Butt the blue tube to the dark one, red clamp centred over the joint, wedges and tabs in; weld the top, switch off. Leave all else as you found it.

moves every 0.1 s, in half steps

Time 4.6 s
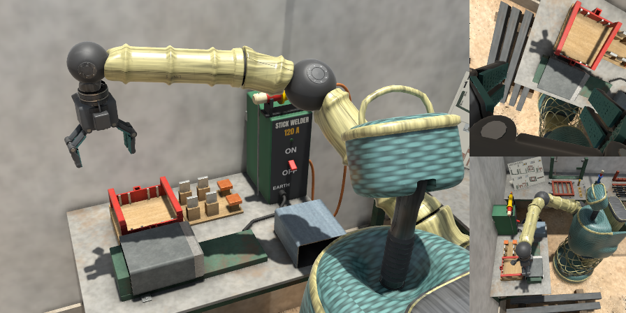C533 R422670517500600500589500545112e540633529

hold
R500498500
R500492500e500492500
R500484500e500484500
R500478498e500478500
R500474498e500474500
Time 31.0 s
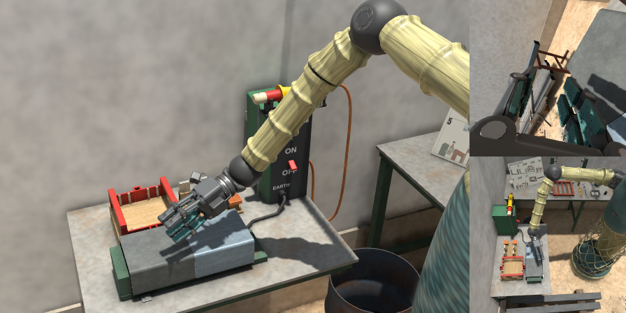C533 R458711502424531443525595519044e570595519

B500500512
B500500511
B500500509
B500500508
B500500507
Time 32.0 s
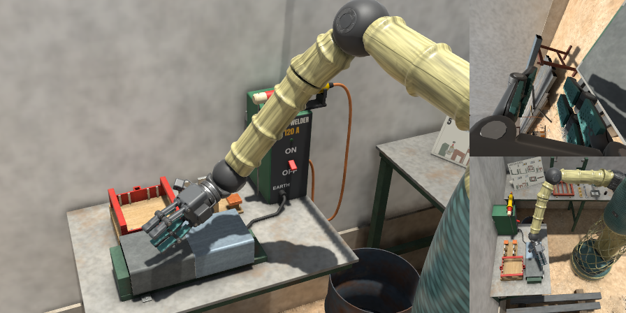C533 R451711494427531439524595520044e562595517

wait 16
R501500498
R506500494 B503500500
R508500491 B506500500
R509500489 B508500500
R513500487 B509500500
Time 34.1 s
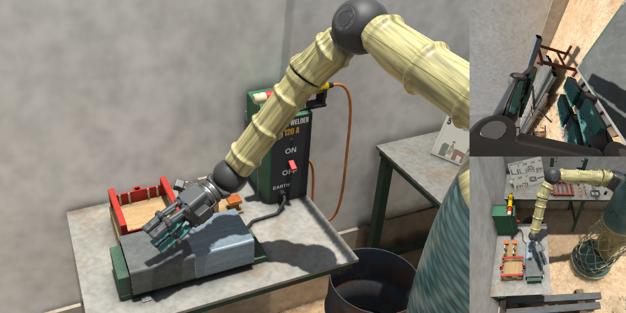C533 R451711494427531439524595520044e561595519

R518498483 B511500500
R520498479 B513500500
R520500479 B515500500
R522502481e520498510 B515500500
R523500479 B515500500
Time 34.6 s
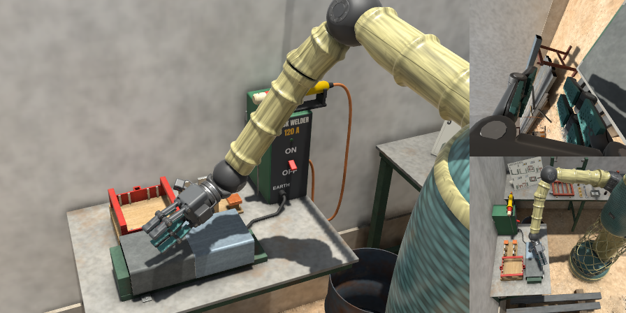C533 R451711494427531439524595520044e560593526

R523498479 B515500501
R520498479 B514500501
R517500480 B513500500
R516500482 B512500500
R516498486 B510500500
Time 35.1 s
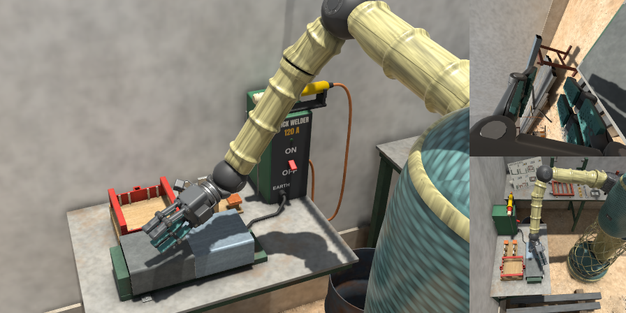C533 R451711494427531439524595520044e558592532

R513498487 B508500500
R508498491 B506500500
R503500495
hold
hold
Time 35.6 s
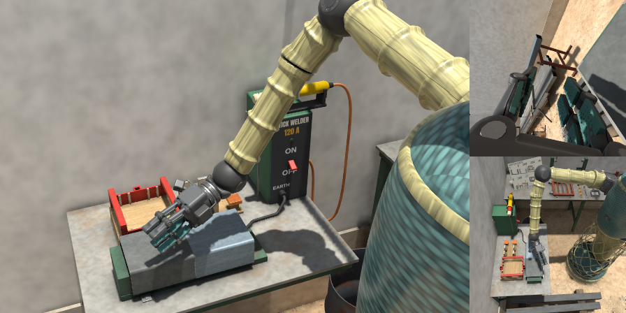C533 R451711494427531439524595520044e557591535

hold
hold
R490500508503502495500
R481498519506502490500
R469494530511504483500
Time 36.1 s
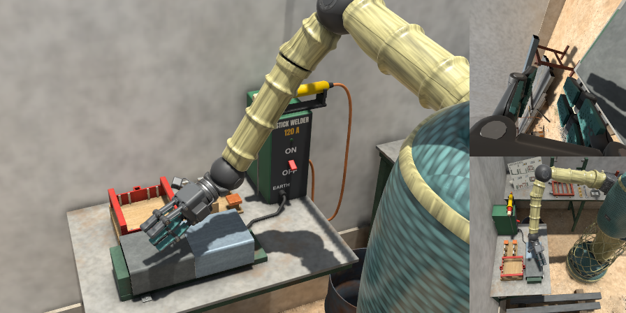C533 R450711496428535440527594522044e554589533

R460494541512506477500e453452461
R453492548513506475500e444448451
R456494548515506476500e438452445
R465496537513506480500e450462452
R476496523509504486500
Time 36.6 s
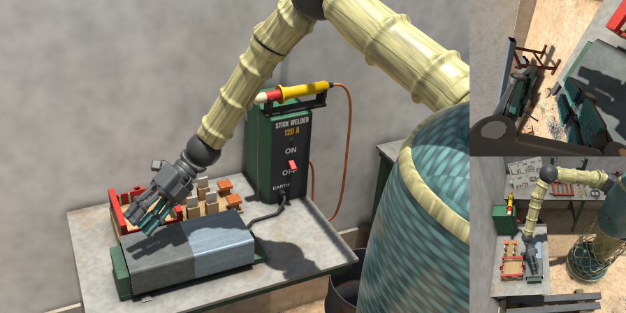C533 R439710507434556449547583530044e540577520

R489498510504502493500
hold
hold
hold
hold
R496500502502500501500
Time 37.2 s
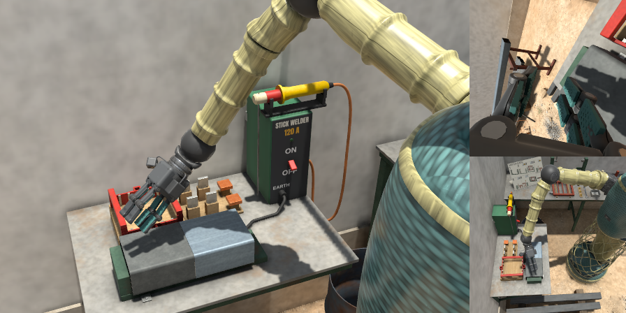C533 R437709509435559451550581531044e538575518

R490502508504502500500
R482504514508504503500
R473506521511506505500
R464508527516508505500e500512504
R456508536519510503500e499516506
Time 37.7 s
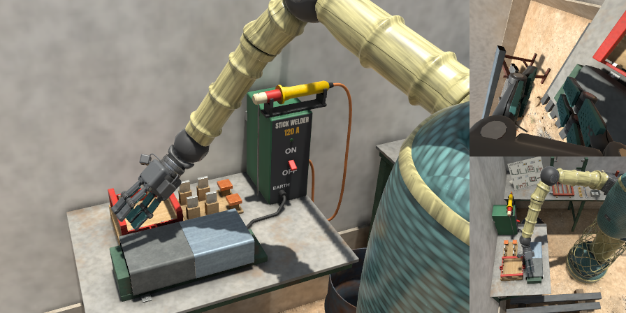C533 R430711515431561461549579537044e537577518

R451508545523512505500e497518505
R448506552526516504500e495520504
R444506559528518501500e495524504
R445506565529518499500
R450506568530518498500
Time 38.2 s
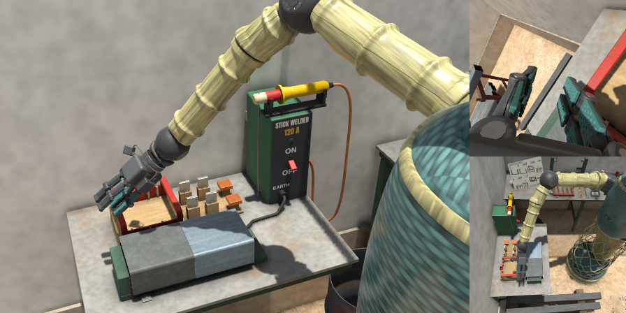C533 R415713530427567486554569548044e534583518

R454506573530520493500e497532508
R460508572530522490500e498538511
R469506572527522486500e498540511
R476508568523522482500e499540509
R484508568520522479500e492542505
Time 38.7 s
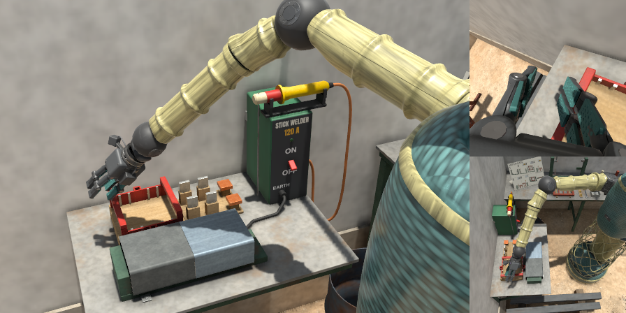C533 R407715549436575517571549550044e533592520

R489506559515520476500e488536497
R497506546510518473500e486536496
R502508530506516471500e485536493
R504508519502514471500e485536490
R509506508496510472500e483538494
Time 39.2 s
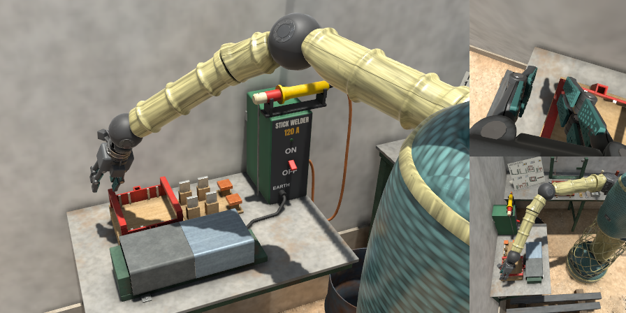C533 R407718558461587529588525541044e530603519

R511506497492508471500e485534490
R514504490488506474500e486532491
R513504482485506474500e489536491
R514500481484504476500e491534492
R517502477482502479500e488530493
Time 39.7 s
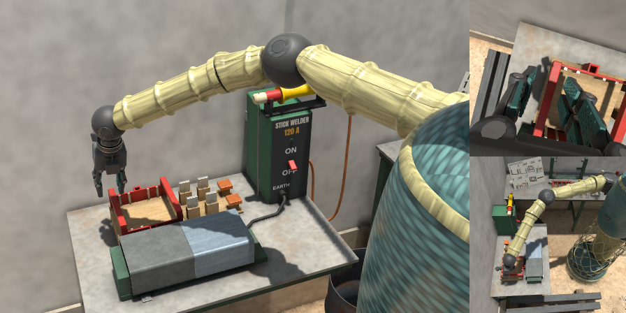C533 R411718555485597518593508535044e526613517

R518500478483500482500e493526496
R517498477483498485500e493522496
R516496479483498485500
R513496482486498489500
R510498485488498493500e497516498
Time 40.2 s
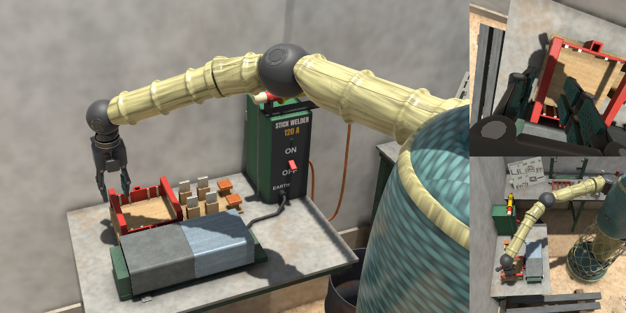C533 R415718549497600504593501536044e525617516

R506498490490500494500e498518496
R504500493e497510498
R502500497499500497500e498506499
Re498502499
hold
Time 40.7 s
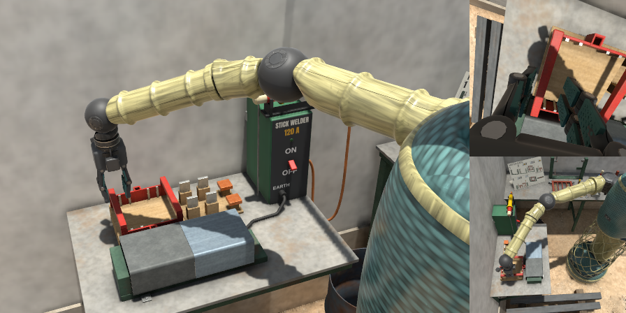C533 R416718548500600500593500536044e524620516

hold
R497514498
R496532495499498502500
R496548495
R497554498
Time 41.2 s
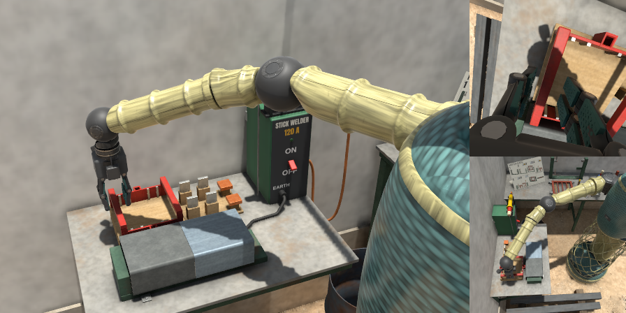C533 R415726547500600499593500537044e523624514

R498544496
R501526498
R500508500
hold
hold
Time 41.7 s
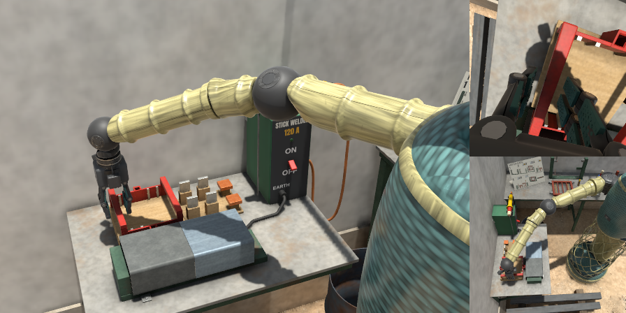C533 R415731547499600500593501537044e521629512

R501500498500500500460
R501500498500500500460
R500498500500500500460
hold
hold
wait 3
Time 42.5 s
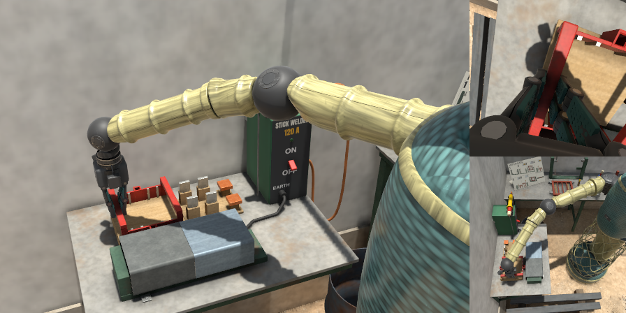C533 R415731547499600500593501537017e522629512

R498498503500502500500
R496496510
R495486511497502508500
R498474511495502516500
R504456509491500525500e566464560
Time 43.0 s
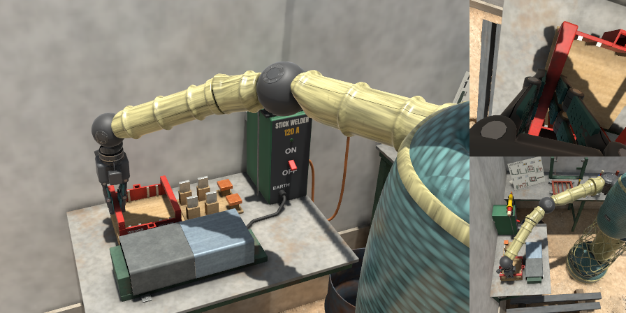C533 R414729549492600497594508534017e524628515

R507444507489500533500e585462575
R510440506487500536500e597468575
R513440506487500536500
R514444508487504536500
R516448512487508536500
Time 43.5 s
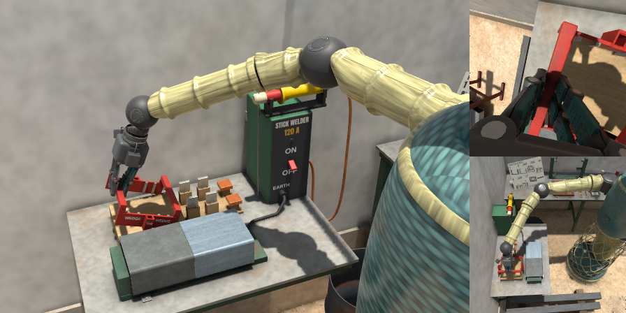C533 R418716552460591487586542529017e548621533

R519454514488512535500
R519458514489514536500
R523462512490514534500
R526466511490512534500
R527470510491514537500e592532527
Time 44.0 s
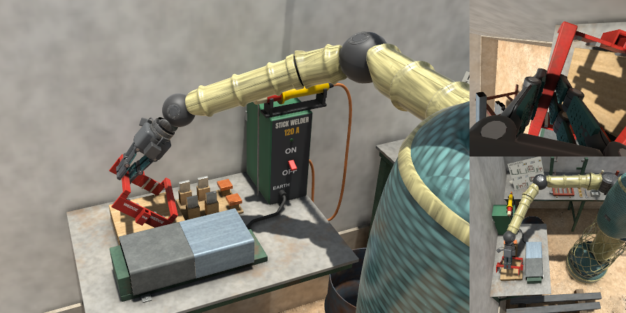C533 R424707556431571487570570515017e572623543

R531476507492514535500e588542522
R533480504494512536500
R532478501495512535500
R527464498496508528500
R520446491497502519500
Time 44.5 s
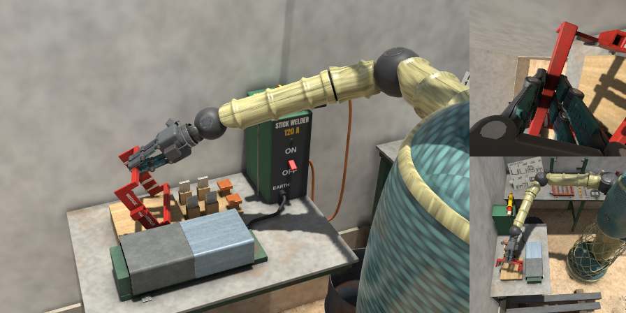C533 R431701557412547492547588505017e594634547

R513422482498496511500
R513414472501492503500
R516426456502490501500e519460507
R525450438500492500500e525462506
R532474419500494500500e520444506
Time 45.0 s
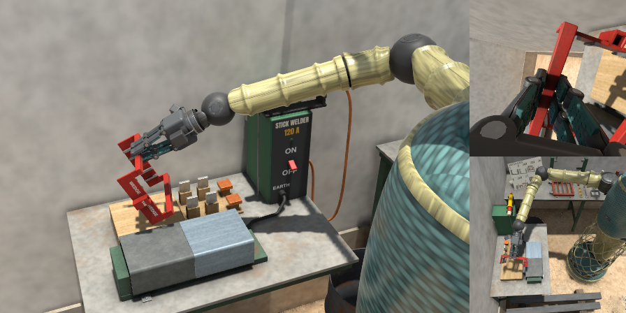C533 R437686546412545486544589507017e602626549

R539486408
R547496407500494500500
R551496414499492497500
R565500434501490498500
R575498452501486498500
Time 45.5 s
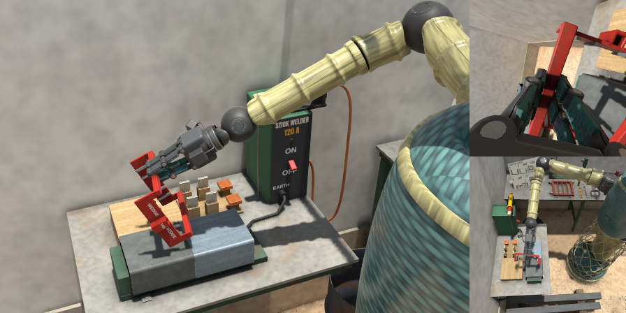C533 R451687525413545481544589510017e607607549

R585502470501484498500
R587498481499484502500e617594493
R574496487501486503500e599578489
R552494488501490503500e568550489
R526494493500494500500e535524493
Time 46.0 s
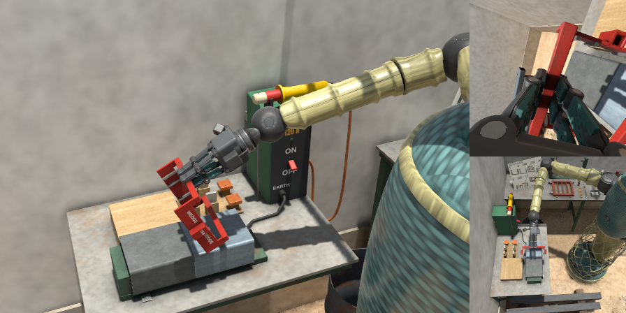C533 R469688520416545470542589515017e632626548

Re511508497
hold
hold
R504500498
R504508498502500501500
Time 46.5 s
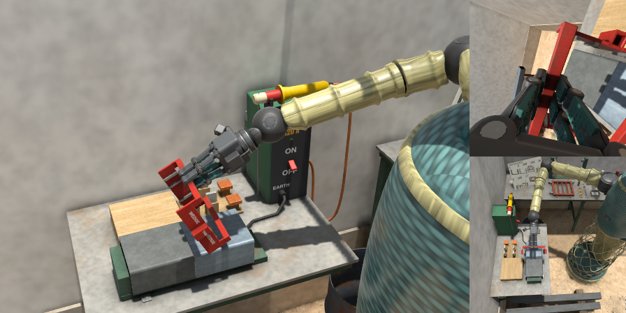C533 R470689520416545469542589516017e633627547

R504516500
R503520502
R498522499503502495500
R490520494506502490500
R479514489506500483500e443434512
